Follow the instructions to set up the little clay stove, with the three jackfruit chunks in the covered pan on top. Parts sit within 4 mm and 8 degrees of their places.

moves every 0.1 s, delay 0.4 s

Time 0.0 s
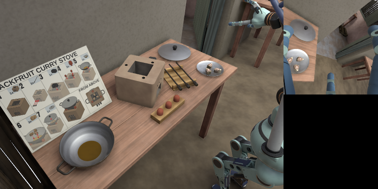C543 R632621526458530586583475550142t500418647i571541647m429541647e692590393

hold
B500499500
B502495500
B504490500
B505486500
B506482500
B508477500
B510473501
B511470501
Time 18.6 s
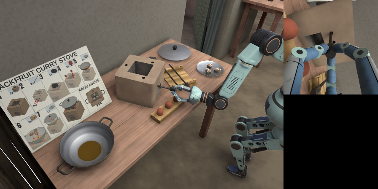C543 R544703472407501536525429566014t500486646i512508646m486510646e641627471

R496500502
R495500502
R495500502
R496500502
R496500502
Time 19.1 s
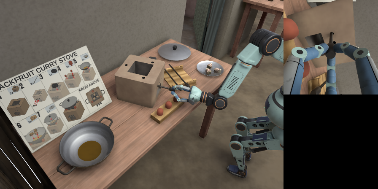C543 R544703473406501535524429566014t500486646i512507646m486510646e641627472

R495500502
R495500501
hold
hold
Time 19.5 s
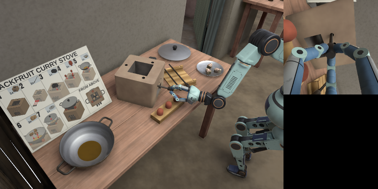C543 R542703474406501535524429566014t500486646i512507646m486510646e640628472

hold
R493500503
R486500506
R482500507t501516491i486493492
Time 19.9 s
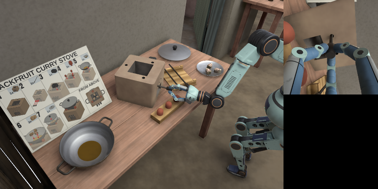C543 R540703474406501535524429566014t500486646i512508646m486510646e640628473

R481500507
R483500506t501516491
R488501504t501516491i485493492
R494501502t501516491
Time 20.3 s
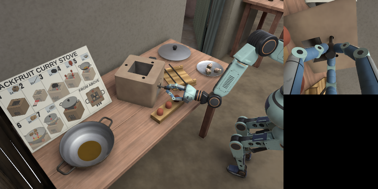C543 R535703476406501535524429566014t500486646i512507646m486510646e639630474

Rt501516491m520484485
Rt501518490i482491490m523482483
Rt501520489i480490488m525481481
Rt501522487i478488486m527480478
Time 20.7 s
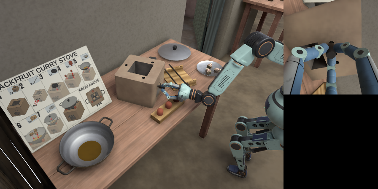C543 R530703478406501535524429566014t500486646i512508646m486510646e637633475

R498501501t501522487
R496501501t501521487
R495501502t501521487
R495501502t501521487
R495500502t502521487
R496501502t502521487
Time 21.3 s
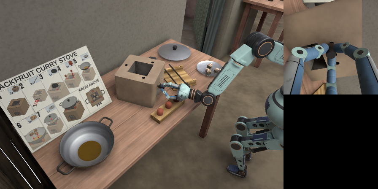C543 R529703478406501535524429566014t500487646i512508646m486510646e637633475

R500500500t502521487m527480479
Rt502521487i478489486
Rt502521487
Rt502521487
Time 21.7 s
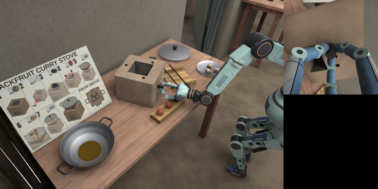C543 R528703479406501535524429566014t500487646i512508646m486510646e637634475

Rt502521487
Rt502521487
Rt502519489i480490488m525482481
Rt501509495i490495495m512491493
R500501500t500499500i501500500m499500500
R501501500t500497500i502501500m498501500
R501501501t500496500i504502500m496502500
R501500501t500490500i508505500m492503500
Ri509505500
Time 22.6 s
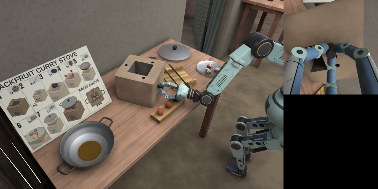C543 R528703478406501535524429566015t500486646i512508646m486510646e637634475

R500499501i507503500m496501500
Ri503501500
hold
Ri499500500
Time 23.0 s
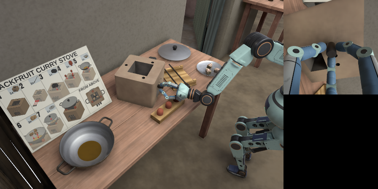C543 R528703479406501535524429566031t500477646i520512646m479513647e637633476

hold
hold
hold
hold
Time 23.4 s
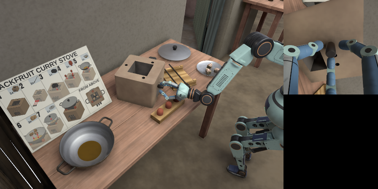C543 R528703479406501535524429566036t500475646i523513646m478513647e637633476

hold
hold
hold
hold
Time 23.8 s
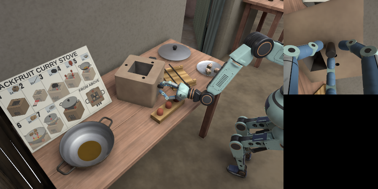C543 R528703479406501535524429566035t500475646i522513646m478513647e637633476

R511500496
R523500492499501500500t500499500i501500500m499500500
R532497492498505500500
R537494494496511500500
R538494498495515500500
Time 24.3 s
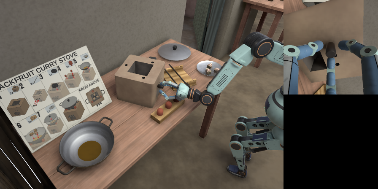C543 R529703479406501535524429566035t500475646i522513646m478513647e637632475

R537495502494516500500
R536501506494517500500
R533505507494517500500
R529511507494517500500
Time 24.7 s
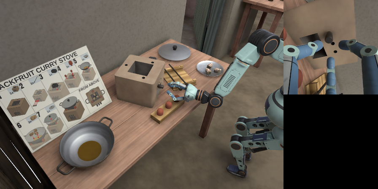C543 R543701476410503544531432567037t500474646i523513646m477513647e642626470

R525514509494518501500
R521516509494518500500
R519517509493517500500
R518517509493516500500
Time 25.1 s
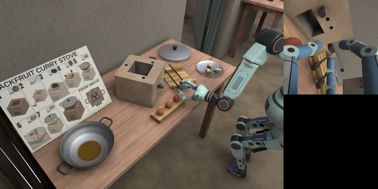C543 R559702479423508564546438563037t500474646i523513646m477513647e645624465

R518516509494516500500
R517516509495516500500
R514514509495513500500
R508509510496509500500
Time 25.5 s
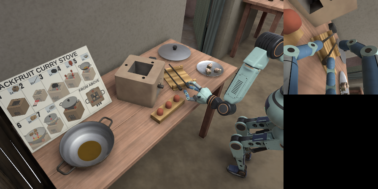C543 R568709484442515580562444555037t500474646i523513646m477513647e643628462

R502505509498506500500
R499502506
hold
hold
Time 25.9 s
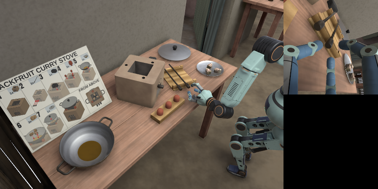C543 R576716488459521589572448546037t500474646i523513646m477513647e641631461

hold
R497504506
R495508513
R494508516
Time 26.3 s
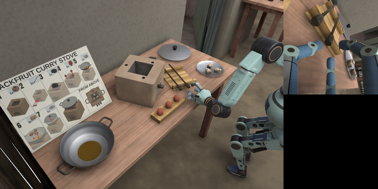C543 R576717491463522590574448543037t500474646i523513646m477513647e641632462

R494506514
R495504512
R496502511
R496501511
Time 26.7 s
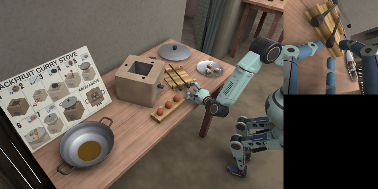C543 R574719495463522590574448543037t500474646i523513646m477513647e639633464

R496501509
R498501505
hold
hold
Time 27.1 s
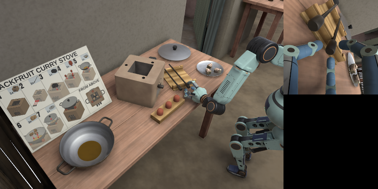C543 R572720500463522590574448543037t500474646i523513646m477513647e638634467

Rt500504500i496498500m504497500
hold
Rm504498500
Rt500504500i496498500m505498500
Ri496498500m505498500
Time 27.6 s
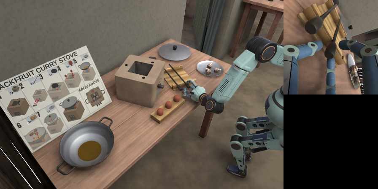C543 R571721501463522590574448543037t500474646i523513646m477513647e638635468

Rt500504500i496498500m504497500
Rt500504501i496498500m504497500
Rt500504501i496498500m504497500
Rt500504500i496498500m505497500
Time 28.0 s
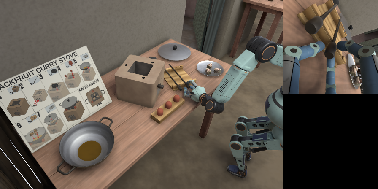C543 R571721501463522590574448543028t500478646i519511646m481511647e638635468

Rt500502499i499499499m502499499
Rt500509495i489493494m512493493
Rt500517490i479488486m521488485
Rt500522487i474485481m527484480
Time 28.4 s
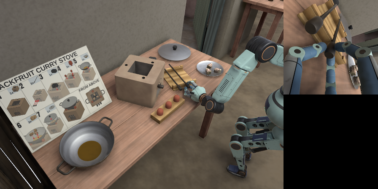C543 R571721501463522590574448543019t500482647i515509647m485508647e638635468

Rt500521488i475486482
Rt500518491i478488486m523486484
Rt500514493i483490490m519489488
hold
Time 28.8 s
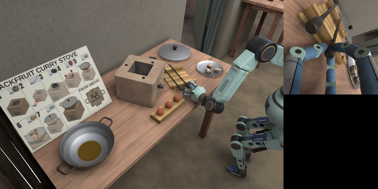C543 R571721501463522590574448543014t500485646i513507645m487508646e638635468

R500499500
R500495500503500501500
R500491500506500502500
R500488500508500503500
R500486500509500504500
R500486500509500504500t500515492i481490488m519487487
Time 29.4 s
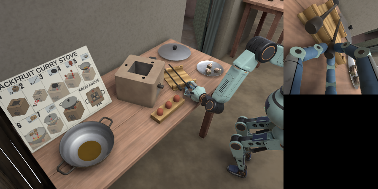C543 R571720502463522590574448543015t500484646i513507646m487508646e638635468

R501486498509499504500t500517491i478489486m521485485
R507487492507495502500t500519489i476487483m523484482
R515488485505489499500t500520489i475487482m524483482
R524488475505485498500
